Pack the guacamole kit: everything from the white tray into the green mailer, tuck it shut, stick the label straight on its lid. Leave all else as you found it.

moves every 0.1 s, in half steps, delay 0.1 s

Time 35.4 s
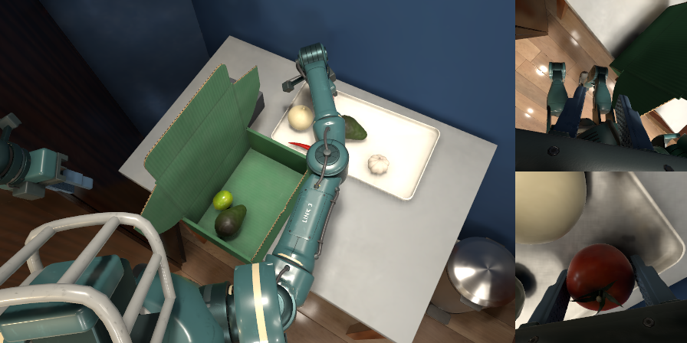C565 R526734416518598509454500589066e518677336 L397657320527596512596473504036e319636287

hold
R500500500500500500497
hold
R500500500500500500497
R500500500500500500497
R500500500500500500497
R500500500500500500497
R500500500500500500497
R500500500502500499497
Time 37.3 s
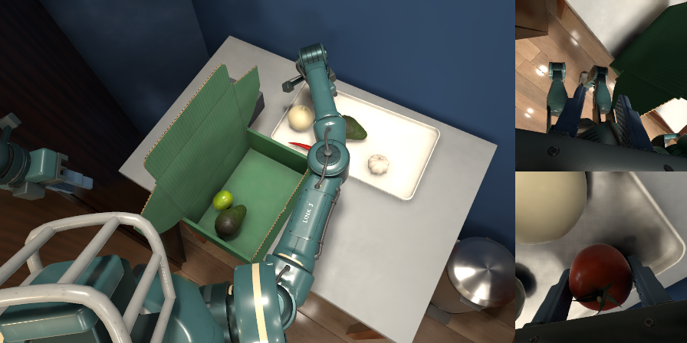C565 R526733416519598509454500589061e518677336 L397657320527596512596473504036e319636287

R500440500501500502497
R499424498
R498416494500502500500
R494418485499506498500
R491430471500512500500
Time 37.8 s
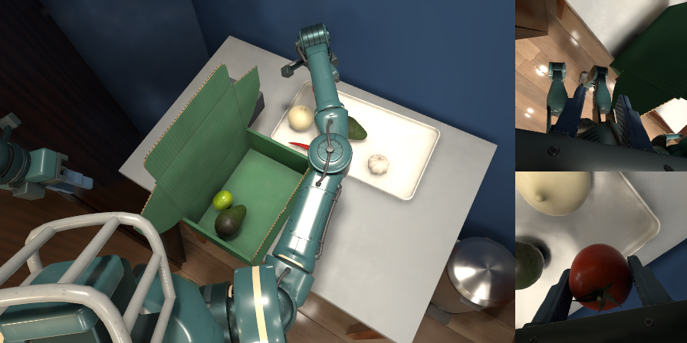C565 R525713414519598509456500590061e519668335 L397657320527596512596473504036e319636287

R487444456500516500500
R482458443500522500500
R479466435500526500500
R478472431498528501500
R477474428498528501500
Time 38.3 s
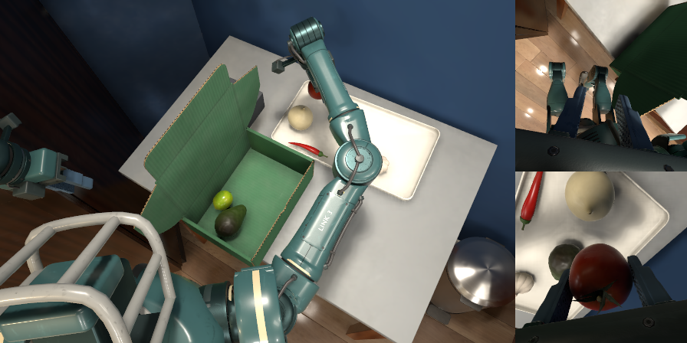C565 R521702399520598506475500597061e532663326 L397657320527596512596472504036e319636287

R471476419498532501500
R466478410498536501500e537484462
R463486414498534501500e531474463
R461496421498532501500e524474467
R459500426498530501500e518480474
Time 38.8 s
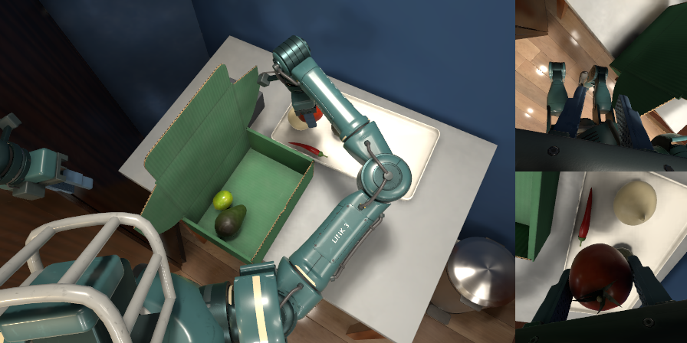C565 R512697376521598499505499600061e542658316 L397657320527596512596472504036e319636287

R458502428498530501500e514480475
R457502427499530503500e511482479
R455500423499532503500e511492483
R455500423498532501500
R454500424498532501500
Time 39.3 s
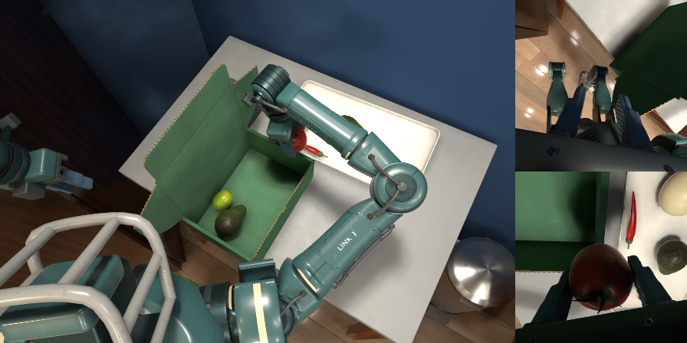C565 R500698356520598494533499594061e545655311 L397657320527596512596473504036e319636287

R454500424498532501500
R455500423498532501500
R455500423498530501500
R454500424499530503500
R454500424499532503500e496480495
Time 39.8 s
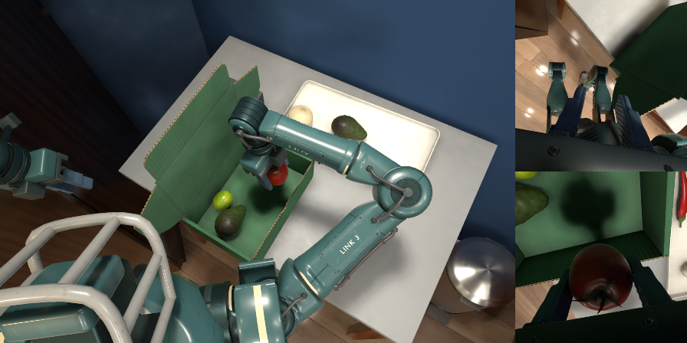C565 R488698335517598488559499581061e546654310 L397657320527596512596473504036e319636287

R454500425498532501500
R455502427498530501500
R456508431498528501500
R464520441498524501500
R472536455498520501500
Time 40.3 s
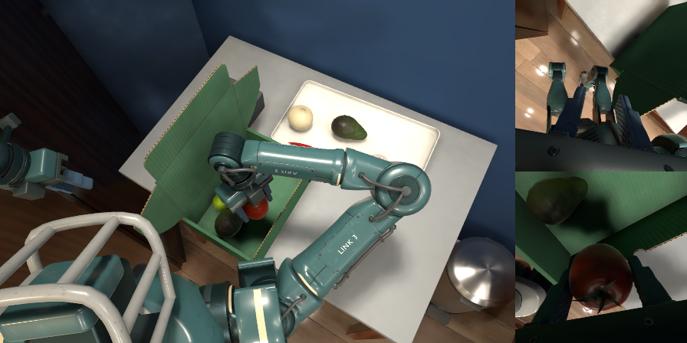C565 R477700316514598484578499563061e543649310 L397657320527596512596473504036e319636287

R480558471499514503500
R490574485
R496582495
R497586499
R500582500500500500500
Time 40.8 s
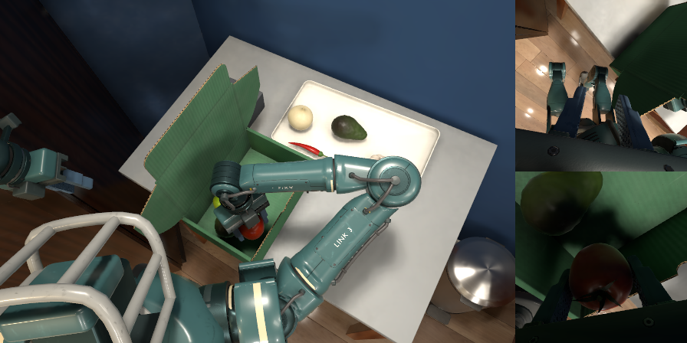C565 R475717312512598483582500558061e542654314 L397657320527596512596473504036e319636287

R500574500
R500558500
R500540500500500500513
R500520500
hold
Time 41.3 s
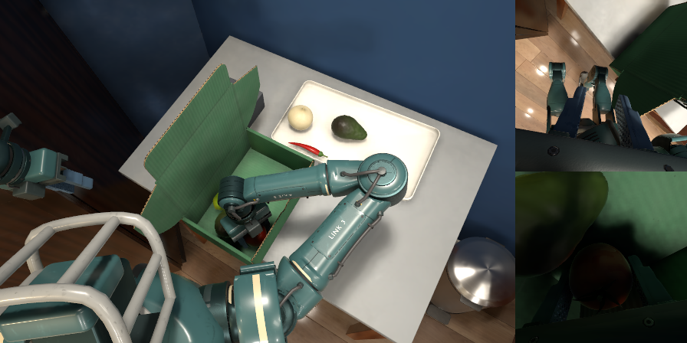C565 R475734312512598483582500558071e541663319 L397657320527596512596473504036e319636287

hold
R500492500
R500456500e504474488
R500416500e509458477
R500398500e507454474
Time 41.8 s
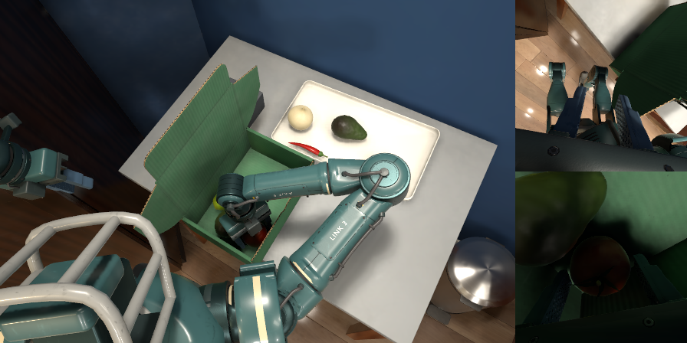C565 R475724312512598483582500558074e542658316 L397657320527596512596472504036e319636287

R503398501500500500500
R513410506501500502500
R528428513503498503500
R552452525507494506500
R573474534508492510500
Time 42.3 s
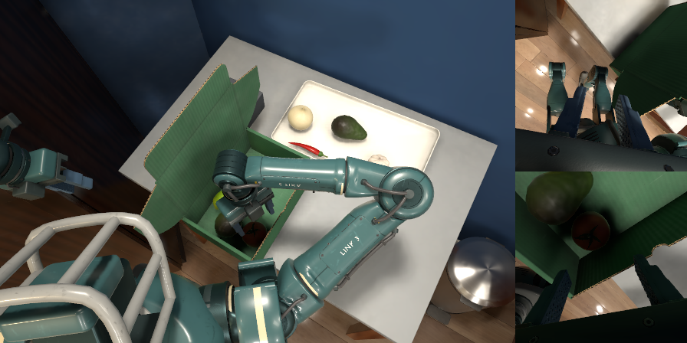C565 R479704314510599486581500559074e545652309 L397657320527596512596472504036e319636287

R586490540511490513500
R591498542513488512500
R594500543513490512500
R594502545513490512500
R596502544513488512500
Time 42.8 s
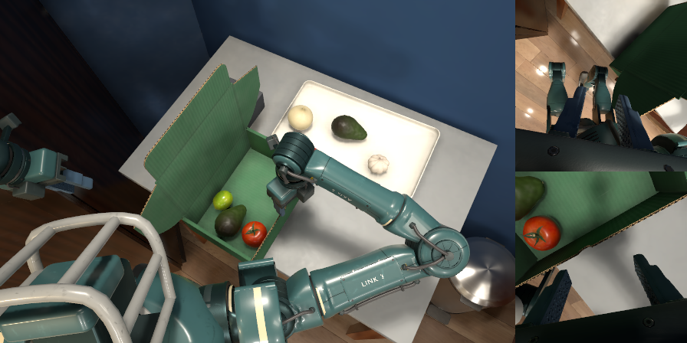C565 R505702326497600498574504567074e562672284 L397657320527596512596472504036e319636287

R596500544514488509503
R594500543514490509500
R594500543513490512500
R594502543513490512500e500526472
R594506545513490512503e500520483
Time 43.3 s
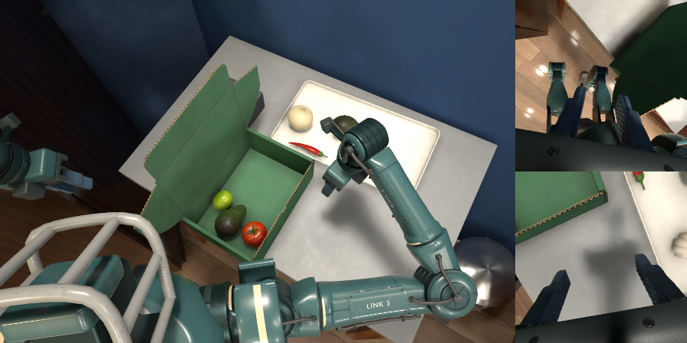C565 R528702337485599508567504574077e564679272 L397657320527596512596472504036e319636287

R592512544513490512500e501514485
R589518543515490511500e500506494
R589528541515490511500e499506498
R587534542515488511500
R587540542513490512500
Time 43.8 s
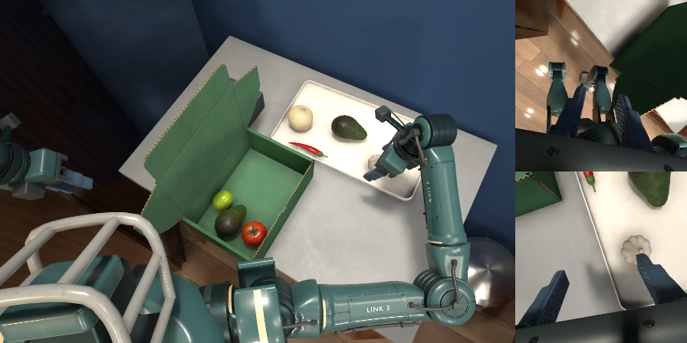C565 R554707349470594519557502582080e564683270 L397657320527596512596473504036e319636287

R579540538512490510500
R550526524508494505500
R519510510
hold
hold
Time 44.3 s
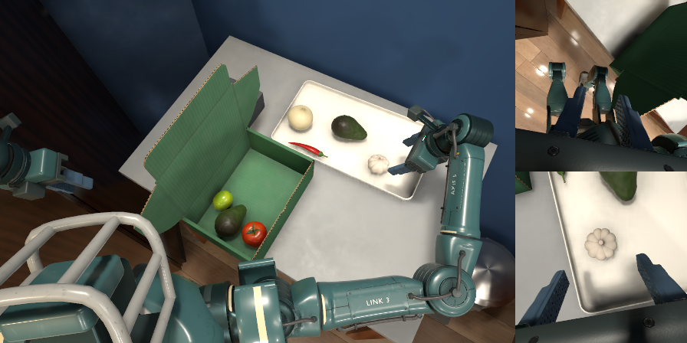C565 R565713354464591523554500584080e564681273 L397657320527596512596472504036e319636287

R485530510
R471562520500500500497
R469576520
R470570518500500500497
R475558514
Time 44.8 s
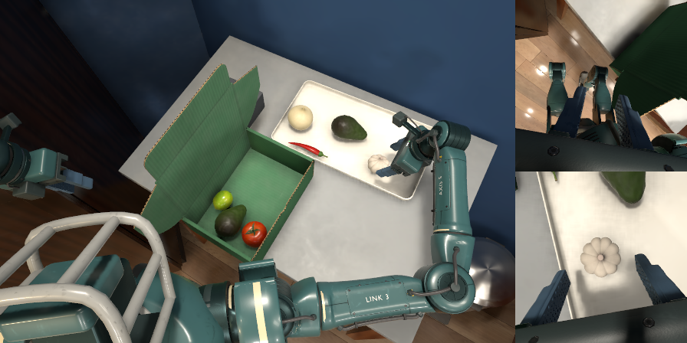C565 R559727359464591522554500584074e564681273 L397657320527596512596473504036e319636287

R483542511502500499497
R492524507
R499508503500500500497
R500500500
R499500498500500500497
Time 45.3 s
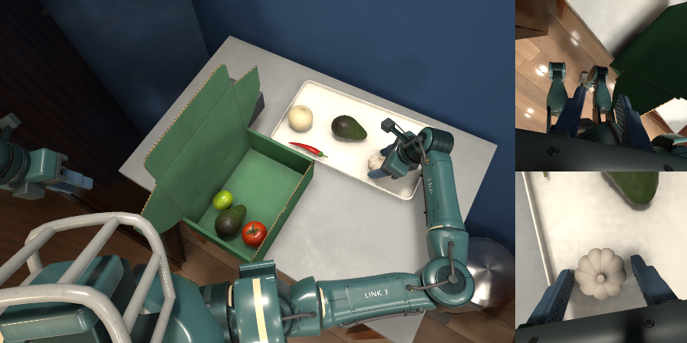C565 R557733360464591523554500584068e564680274 L397657320527596512596473504036e319636287

hold
R500500500500500500497
hold
R500500500500500500497
hold
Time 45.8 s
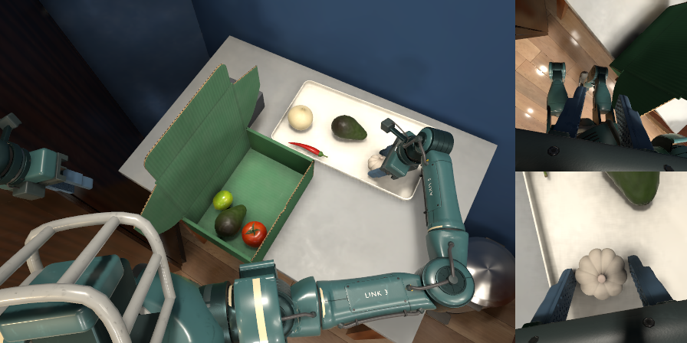C565 R557733360464591523553500585059e564680274 L397657320527596512596473504036e319636287

R500500500500500500497
hold
R500500500500500500497
hold
R500500500500500500497
R500500500500500500497
R500500500500500500497
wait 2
R500478500
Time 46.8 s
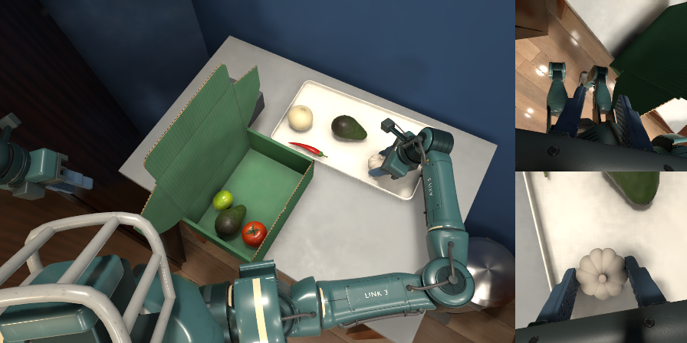C565 R557733360464591523553500584055e564680274 L397657320527596512596473504036e319636287

R500452500
R500422500
R496402500
R480400497500494500500
R461412493500486500500
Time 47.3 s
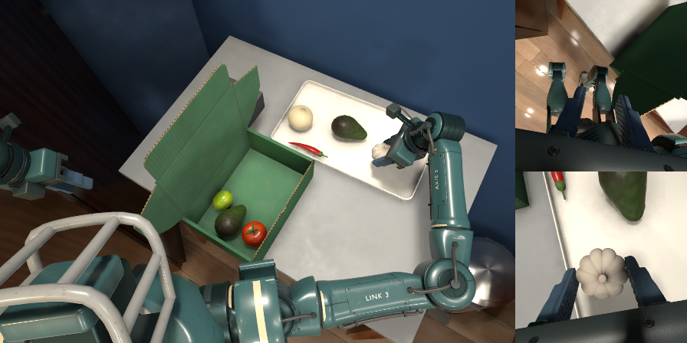C565 R555713360464591522552499585055e564679275 L397657320527596512596473504036e319636287

R437430488500478500500
R417446485498472501500
R403460481498466501500
R394470481501464502500
R393482479501464502500
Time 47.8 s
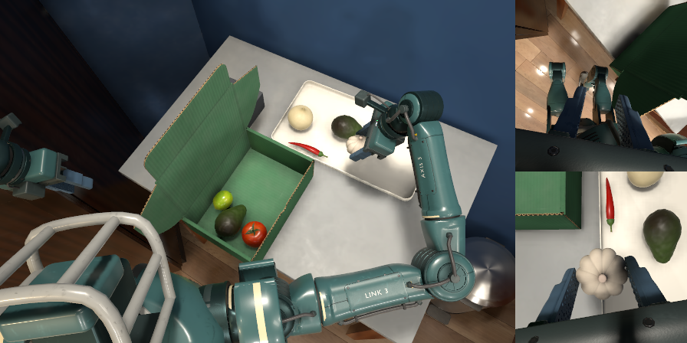C565 R532698355460591512527499596055e563675280 L397657320527596512596473504036e319636287

R393490479498464501500
R391496479498466501500e490478530
R390500480501466502500e488470530
R391500479501464502500e486470537
R391500478500464500500e480470548
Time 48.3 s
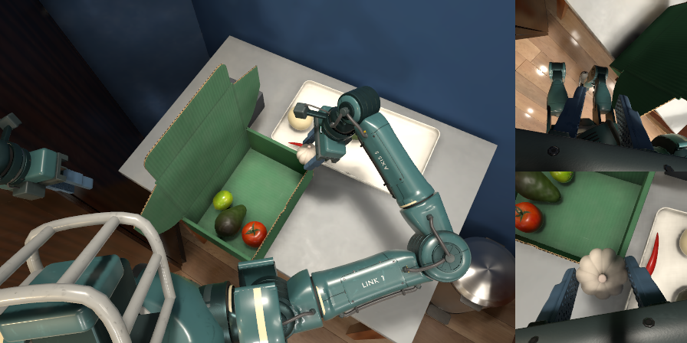C565 R503697349458591498494500600055e560669288 L397657320527596512596473504036e319636287

R391502478498464501500e475464552
R391500479499464503500e468460557
R394502481501466502500e463462559
R400510480501468502500e460468558
R421530485501474502500
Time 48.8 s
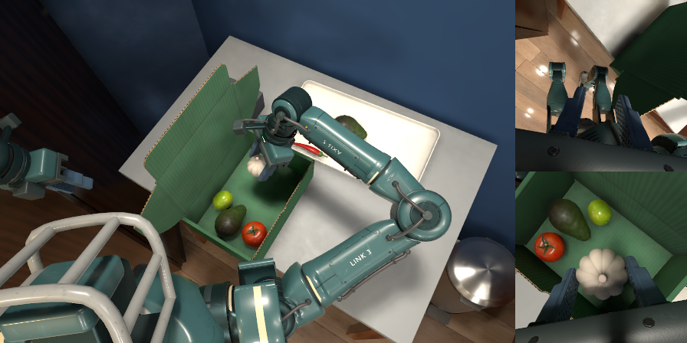C565 R474698343461591484462500592055e551659304 L397657320527596512596473504036e319636287

R445552491501482502500
R471580496501490502500
R489600500
R498608501e503530507
R502604499e497526510
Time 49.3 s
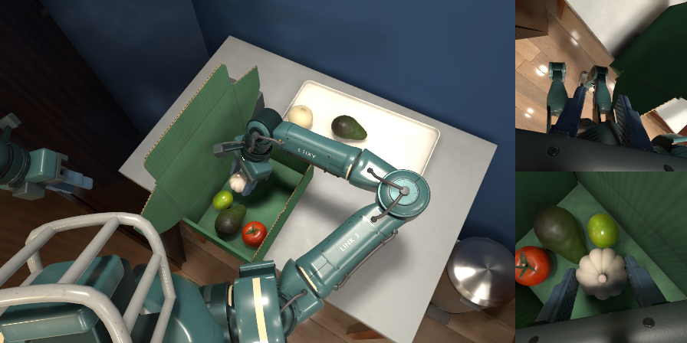C565 R466720342462590480454500589055e548664311 L397657320527596512596473504036e319636287

R503582501
R501554502500500500513
R500526500
hold
hold
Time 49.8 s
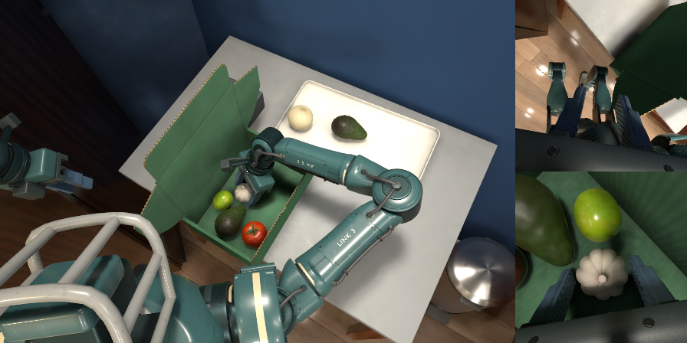C565 R466733342462590480453500589068e547667312 L397657320527596512596473504036e319636287

R501492502
R501456502
R500418500
R499400498
R501402502500502500500e500466489
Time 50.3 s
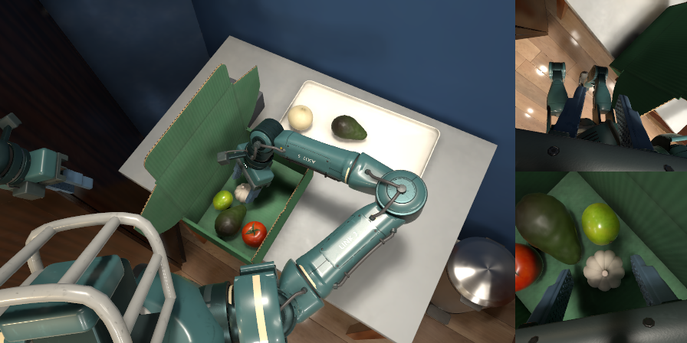C565 R466719342462591481454500589068e548664310 L397657320527596512596473504036e319636287

R508414510499506498500e498464490
R516428520499510496500e498478494
R527450532499516496500e502488493
R535472542500522496500
R545488551500528494500
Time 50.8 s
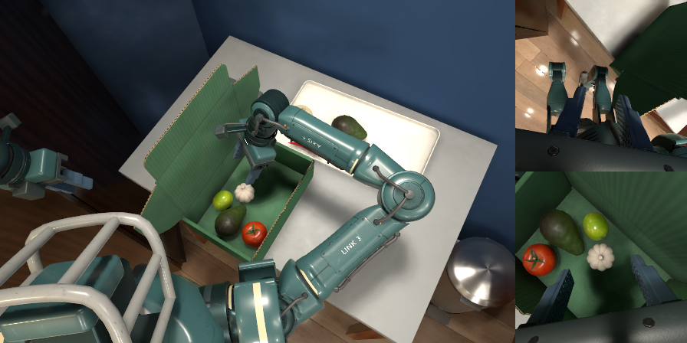C565 R471702347463591484463501593068e548658308 L397657320527596512596473504036e319636287

R552498557499532492500
R553500561499534492500
R554502563501534491500
R553502561501534491500
R553502561499534492500
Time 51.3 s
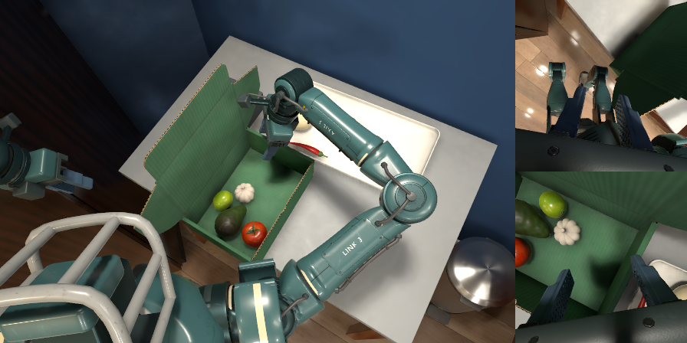C565 R486701365467594496496503600068e549658308 L397657320527596512596473504036e319636287

R553500559500532494500e492490507
R552500557502530493518
R553500561501532491500
R557504564501536491523
R550518564501536491500
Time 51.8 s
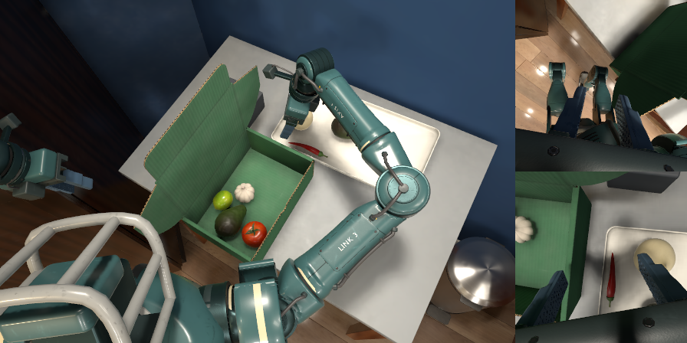C565 R501702382473596505528503596092e546657311 L397657320527596512596473504036e319636287

R543532561501534491500
R538540560501534491500
R534538555502532493500
R519524533500520496500
R506508510
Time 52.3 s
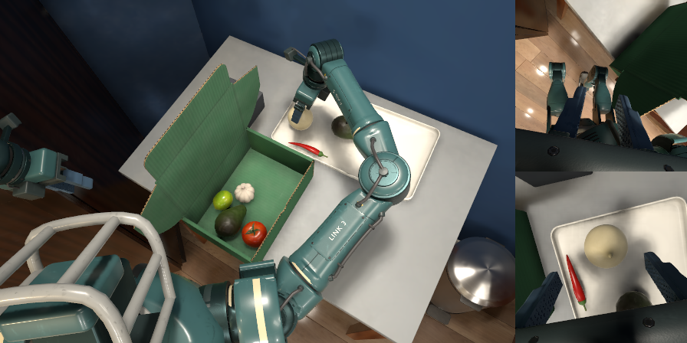C565 R510710396482598511553500585097e541658317 L397657320527596512596473504036e319636287

hold
R500500500
R498506501
R493534505
R488566507500500500497e494514511
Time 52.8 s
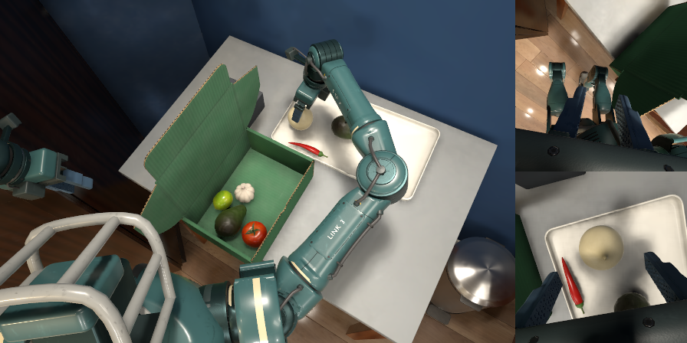C565 R510712396482598511554500584097e540658318 L397657320527596512596473504036e319636287

R484580508500500500497
R484576508500500500497
R488564509
R492548507500500500497
R497524503
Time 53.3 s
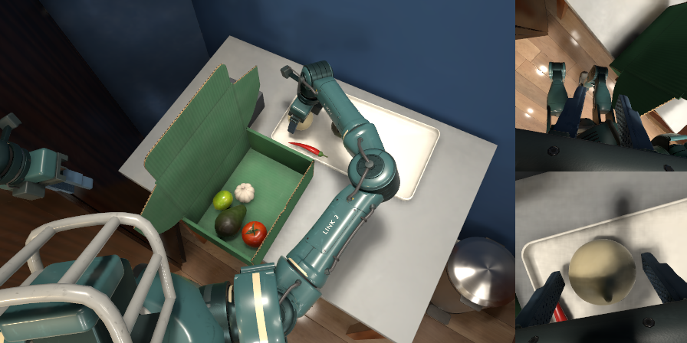C565 R507732399482598511554500584088e537665322 L397657320527596512596473504036e319636287

R498506501502500499497
hold
R500500500500500500497
hold
R499500498500500500497
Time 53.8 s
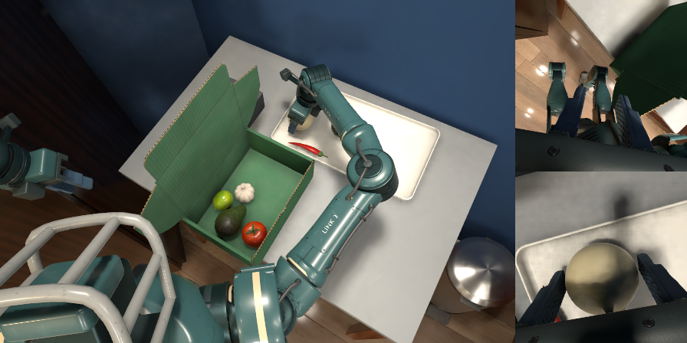C565 R507733399483598511554500584082e537665322 L397657320527596512596473504036e319636287

hold
R500500500500500500497
hold
R500500500500500500497
hold
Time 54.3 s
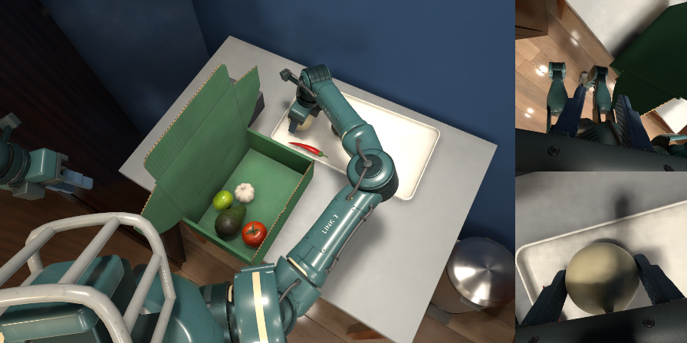C565 R506733399483598511554500584073e537665322 L397657320527596512596473504036e319636287

R500500500500500500497
hold
R500500500500500500497
R500500500500500500497
hold
R500500500500500500497
hold
R500498500
R500484500
R500464500
R500436500
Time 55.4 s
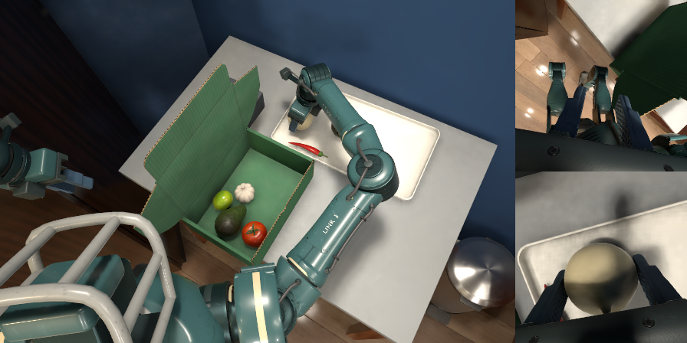C565 R506729399483598511554500584072e538664322 L397657320527596512596473504036e319636287

R500416500
R500410500
R499412498
R504412488500506500500e499462487
R503418473500512500500
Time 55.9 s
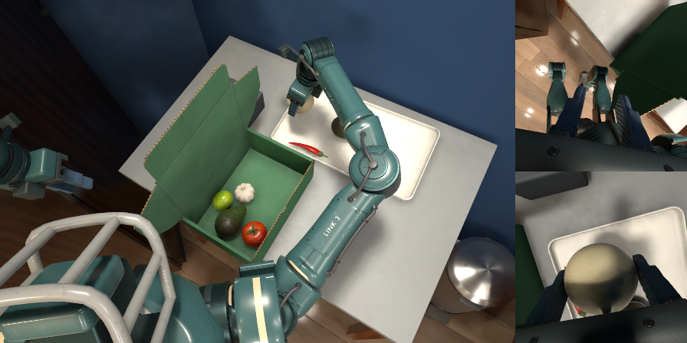C565 R507706398483598512555500583072e537656320 L397657320527596512596473504036e319636287

R496444450500520500500
R482472430498528501500
R464490424498532501500
R446496426500534500500
R440500433500532500500
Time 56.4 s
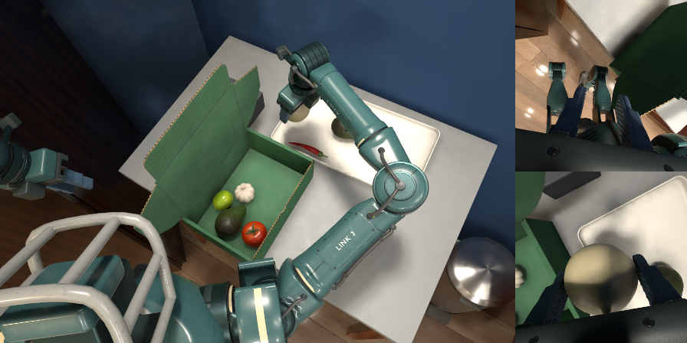C565 R500698380486598516575500566072e546652308 L397657320527596512596473504036e319636287

R440500437498530501500e504484483
R438500438498532501500
R434502440500532500500
R442512445500528500500
R452526454499522503500
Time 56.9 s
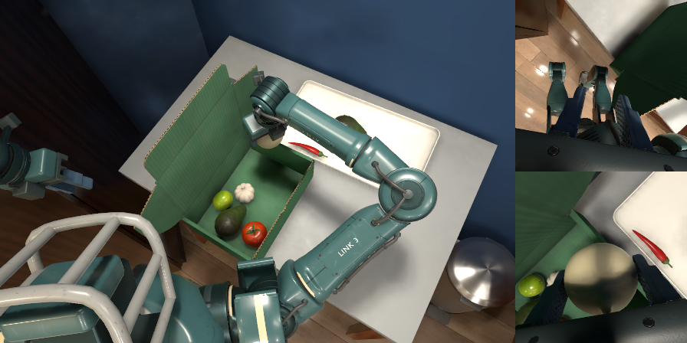C565 R483699364492598520591499542072e545648306 L397657320527596512596472504036e319636287

R467546470499516503500
R480564482498510501500e494506513
R490580491e497514514
R497588497e503534518
R500588500e505546519
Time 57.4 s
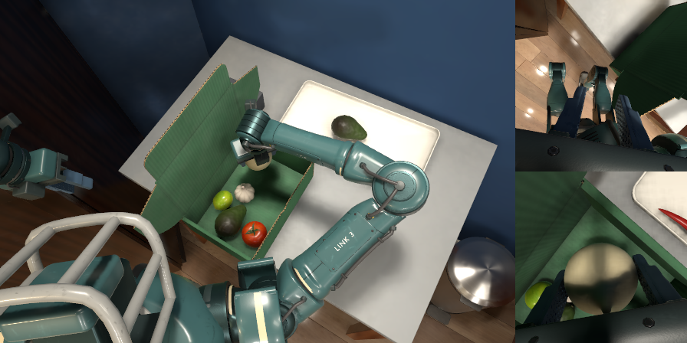C565 R478718359493598519594500534072e544652310 L397657320527596512596473504036e319636287

R502582499
R502562499
R500542500500500500513
R500522500e500516506
hold
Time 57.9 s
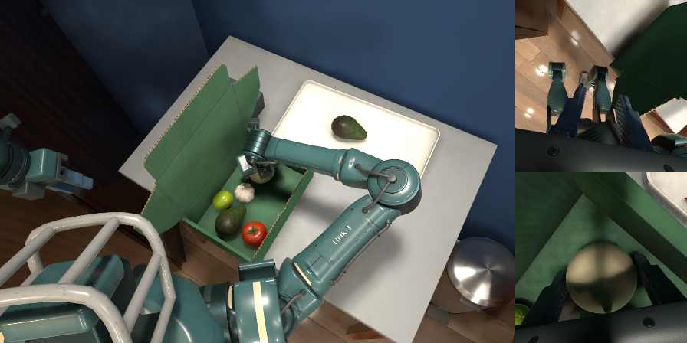C565 R478733359493598519594500535085e545659313 L397657320527596512596473504036e319636287

hold
R499492498
R499456498
R500418500
R500400500
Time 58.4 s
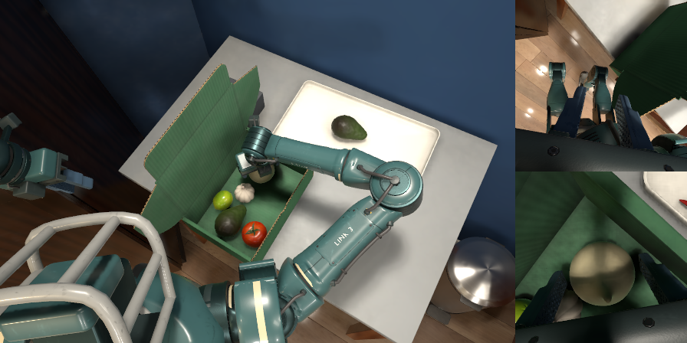C565 R478723359493598520594500535085e545657311 L397657320527596512596473504036e319636287

R503402501
R508416505497496497500e498470488
R519434510494490496500e495474491
R532458518493482492500
R543480522490476491500
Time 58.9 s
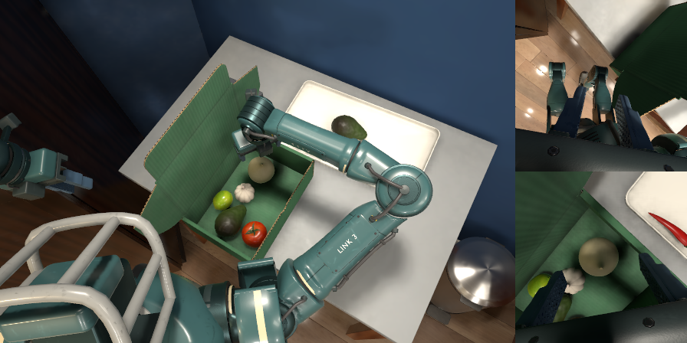C565 R482703361495599516591498542085e545651308 L397657320527596512596472504036e319636287

R549494526488474490500
R551498527487472488497
R554500529487470488500
R556502528487468488497
R556508528486468486497
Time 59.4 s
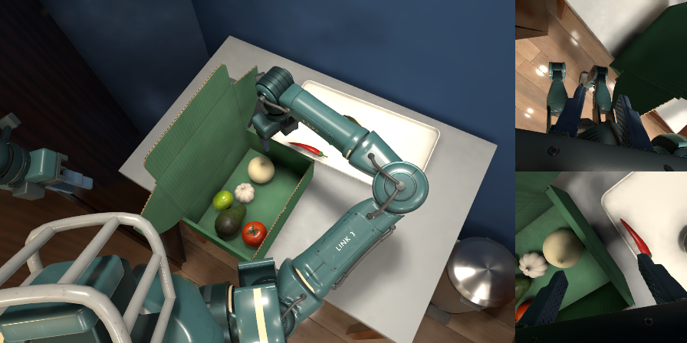C565 R495702368501600504578497563082e544652310 L397657320527596512596473504036e319636287

R553514527486470486500
R547524523489470487497
R542534520489470487500e487502516
R539540519487470488497
R535540519488472490500
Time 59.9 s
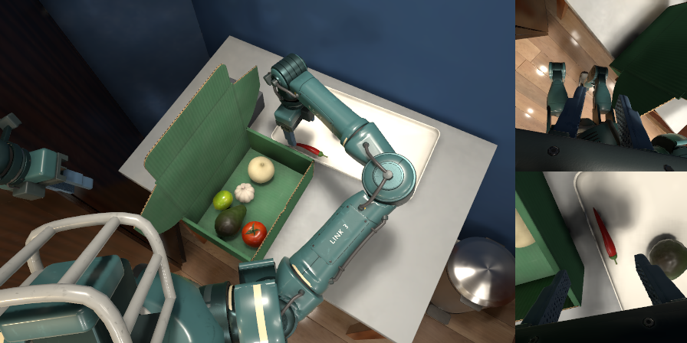C565 R509709375514599492554499584073e540653316 L397657320527596512596473504036e319636287

R521528511493484492497
R508510503499494496500
R500498500502498499497
R500498500
R500500500500502500497
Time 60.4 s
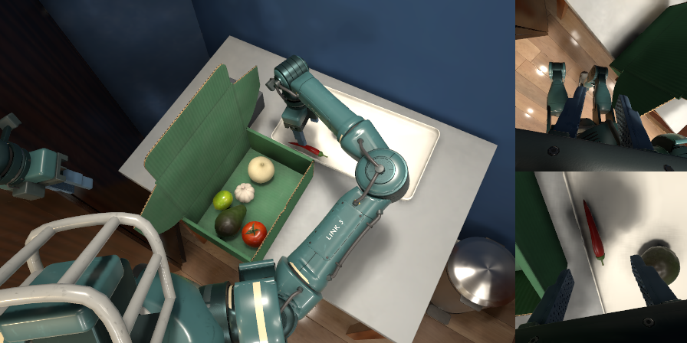C565 R512713376518598491547500588067e539655317 L397657320527596512596473504036e319636287

hold
R500500500500500500497
hold
R500500500500500500497
hold
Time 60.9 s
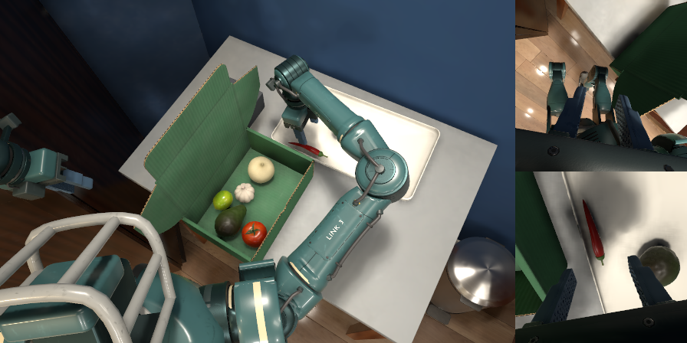C565 R512713376518598490547500588058e539655317 L397657320527596512596473504036e319636287

R500500500500500500497
hold
R500500500500500500497
hold
R500500500500500500497
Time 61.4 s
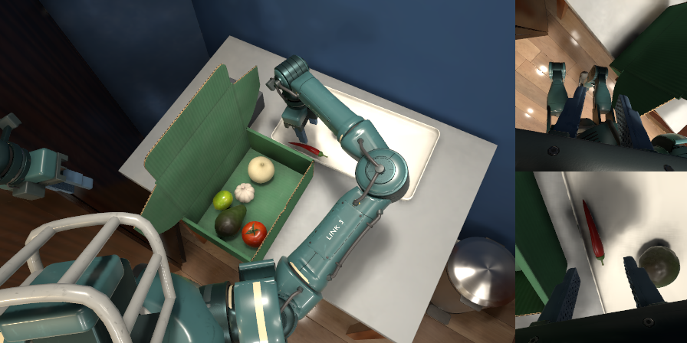C565 R512713376518598490547500588052e539655317 L397657320527596512596473504036e319636287

hold
R500500500500500500497
hold
R500500500500500500497
hold
